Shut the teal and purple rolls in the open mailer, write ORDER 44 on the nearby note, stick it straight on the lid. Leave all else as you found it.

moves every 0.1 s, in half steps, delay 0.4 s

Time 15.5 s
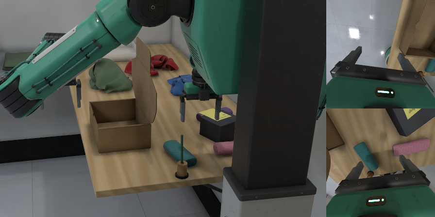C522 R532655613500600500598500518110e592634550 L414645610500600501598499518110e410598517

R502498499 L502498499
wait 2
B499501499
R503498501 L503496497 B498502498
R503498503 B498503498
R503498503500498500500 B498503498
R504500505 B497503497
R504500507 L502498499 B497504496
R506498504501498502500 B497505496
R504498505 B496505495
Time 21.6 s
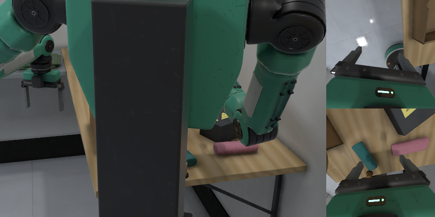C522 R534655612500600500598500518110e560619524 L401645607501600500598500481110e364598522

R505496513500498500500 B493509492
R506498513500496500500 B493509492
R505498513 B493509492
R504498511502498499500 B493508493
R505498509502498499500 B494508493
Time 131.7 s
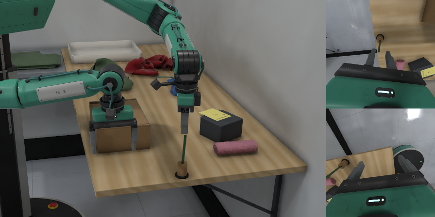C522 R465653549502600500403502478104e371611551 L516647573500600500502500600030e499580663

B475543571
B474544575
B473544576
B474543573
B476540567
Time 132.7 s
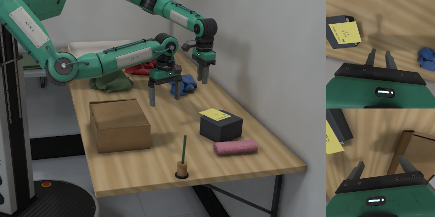C522 R503652651501600500421501438104e416611608 L539647694500600500459500591030e487580763

hold
hold
hold
hold
hold
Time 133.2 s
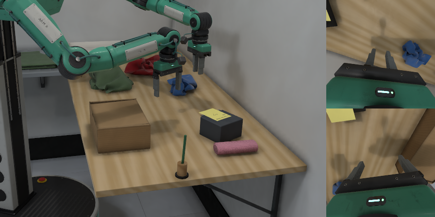C522 R505653670501600501427502432104e423611625 L537647716500600500452500588030e477580786

hold
hold
hold
hold
R501500497496492501497
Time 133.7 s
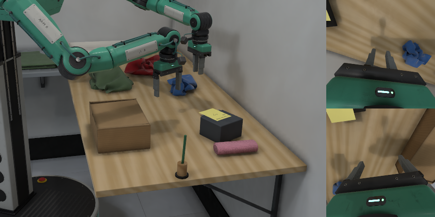C522 R505653671501600501427502432104e423611625 L537647717500600500452500587030e477580787

R507502496492484503489
R518504492484470503500
R525508487479458505491
R533508486474450505500
R535508486471446502490
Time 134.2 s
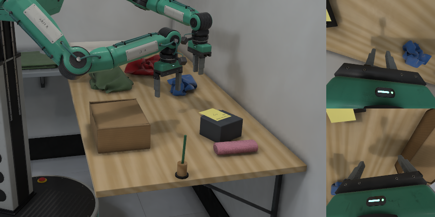C522 R506653670501600498431499428093e425610625 L537647717500600500452500588030e477580787

R537506485470444498500
R539506484471446495491
R540506486472446493500
R542506488473446490491
R543506489472446486500
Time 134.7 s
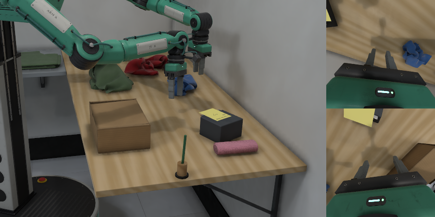C522 R514656668503597477464480409074e433602629 L538647717500600500452500588030e477580786

R544506491473446484491e510486492
R542508492477446483500
R544506493478446480492
R544506493482446479500
R544504498483444476497
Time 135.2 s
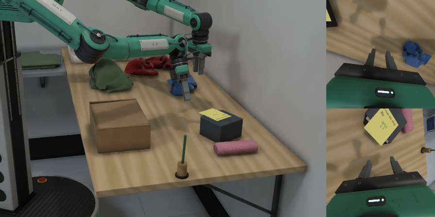C522 R526658665526588460507457410047e437596631 L538647717500600500452500588030e477580787

R541504496485446475500
R538504500490452476500
R528502501493464481500
R515500501496478489500
R506498500500488494500
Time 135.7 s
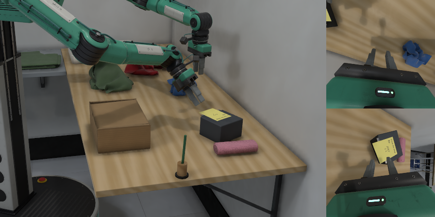C522 R539660664564570469539436434036e437595621 L537647717500600500452500588030e477580787

hold
hold
R497498499500500500500
hold
hold
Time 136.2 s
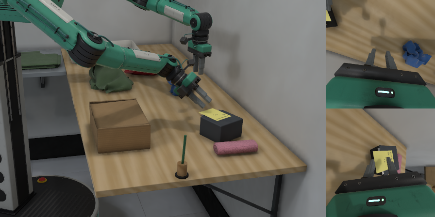C522 R544661665575563480544429444036e436596618 L538647717500600500452500588030e477580787

R494518500e500502513
R493534498499498498500e500506517
R503532484
R516514471
R514488478
R504470492500500500482
R496472501
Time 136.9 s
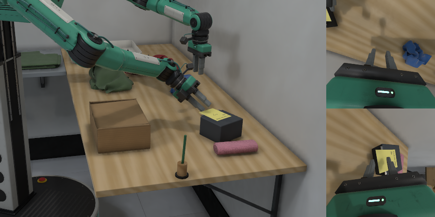C522 R543666664576562480544429445036e435596619 L537647717500600500452500588030e477580787

R494488502500500500470
R492498503
R494498502
hold
hold
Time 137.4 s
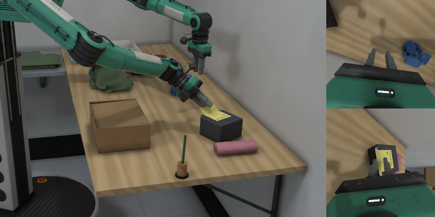C522 R546663662576562481544429445000e436595617 L537647717500600500452500588030e477580787

hold
hold
R494482502
R494464502
R496442501
R496430501 L495498498
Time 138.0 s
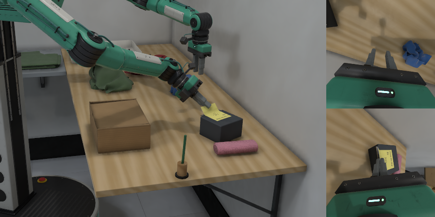C522 R545663662576562480544429445000e436595617 L538647717500600500452500588030e477580787

R494422502e512468473 L491498492
R489422499500498500500 L483498482500500500495
R473420496500488500500 L470498468499502503500
R448424490500480500500 L457500454499502503495
R422442482500474500500 L446498442499502503500
